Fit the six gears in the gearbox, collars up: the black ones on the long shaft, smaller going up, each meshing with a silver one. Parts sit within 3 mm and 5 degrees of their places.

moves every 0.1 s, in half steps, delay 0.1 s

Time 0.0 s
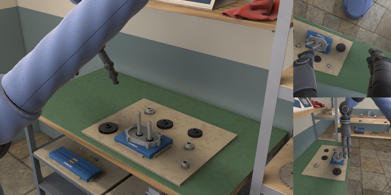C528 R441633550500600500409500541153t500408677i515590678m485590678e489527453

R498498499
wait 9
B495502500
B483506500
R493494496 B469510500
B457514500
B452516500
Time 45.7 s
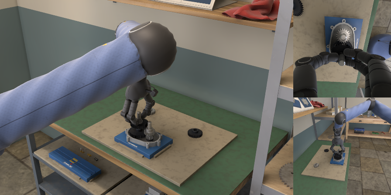C528 R483679542500600500434500425013t500479659i515513660m485517661e493567437

R498512499
hold
hold
R498498501499500498500t500507497i500495497m500493497
Rt500500501i500499500m500499500
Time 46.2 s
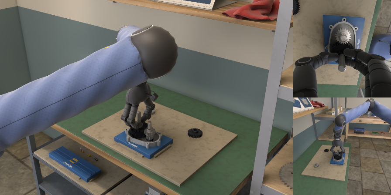C528 R483681542500600500434500425013t500479658i515513660m485517661e493568437

R498494499t500498500i500502500m500501500
R498492499t500497500i500503500m500503500
Rt500495500i500505500m500505500
R496488499t500492500i500511500m500509500
R496474499t500489501i500516499m500513499
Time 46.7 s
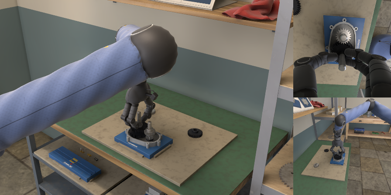C528 R484681542500600500434500425021t500475659i515517660m485520661e493567437

R496458499t500493501i500513500m500510499
R497440503i500507500
R498432509t500500499e485470506
R501436527t500500499
R505452548
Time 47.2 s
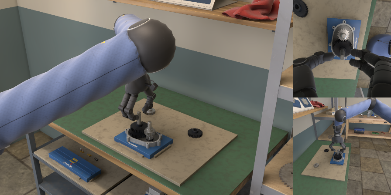C528 R484668544500600500434500425042t500467659i515531660m485532660e490561437

R511478576
R514502596e469500598
R515526600500502500500e468512604
R514542598e470526602
R513552594
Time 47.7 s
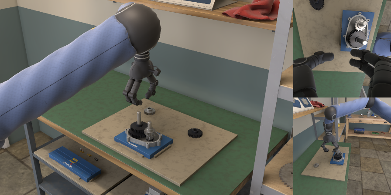C528 R488667566499600499433499426043t500467659i515531660m485532660e481561462

R515554591
R515554591
R513556592
R511552586
R510546574
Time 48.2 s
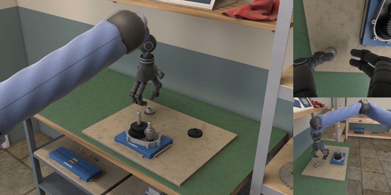C528 R492682591499600499433499426043t500467659i515531660m485532660e471573488

R507534548
R504522524
R502508506501500498500
R498502501
hold
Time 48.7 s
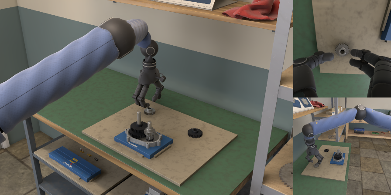C528 R494689601500600499433500426043t500467659i515531660m485532660e467578496

hold
hold
hold
R499520498t500505500i500496500m500496500e498518509
R501540496502500499500t500513500i500488500m500488500e505528509
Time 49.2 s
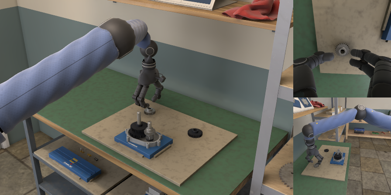C528 R494693601501600500433500425038t500470659i515529660m485530660e467579496

R499536496i500488500m500488500
R498512499t500509500i500488500m500488500
Rt500506500i500495500m500495500
Rt500506500i500495500m500495500
Rt500497498i500497498m500498499
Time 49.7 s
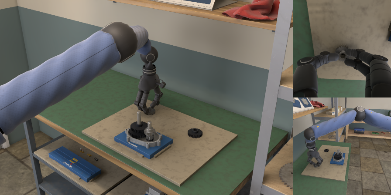C528 R494696601501600500433501426015t500481660i515519661m485518661e468581495

Rt500502495i500492495m500493496
Rt500508493i500488493m500489494
Rt500511493m500490494
R498496499t500514493i500487494m500488494
Rm500487494
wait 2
R497484497
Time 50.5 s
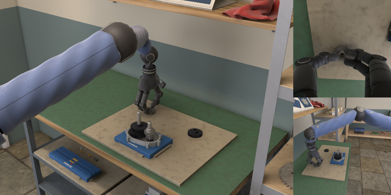C528 R494696600501600500433501426014t500479658i515516660m485516660e469581495

R497470490
R498456471
R498450447
R498442426
R498440411
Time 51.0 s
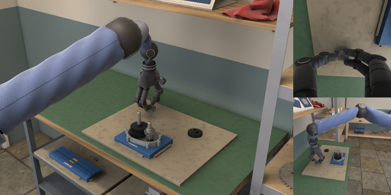C528 R494687590501600501433501426014t500479658i515515660m485515660e475573483

R497436405e535460418
R497436405499498502500e531462417
R495436408e528468420
R497438405e527474416
R498438403e524476415
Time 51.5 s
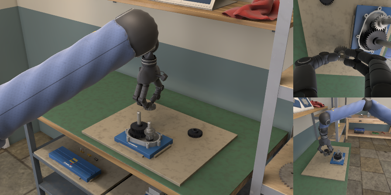C528 R494671566500600501434501425014t500479658i515515660m485515660e484562457

R499440405e521480418
R496452412
R497466420496500501500
R498482432
R498492440
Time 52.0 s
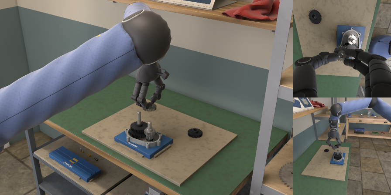C528 R494661543500600501434501425014t500479659i515515660m485515660e490560434

R496512447
R496528455e516520467
R498532469e512518482
R498524484e509516493
R496512495e504512501
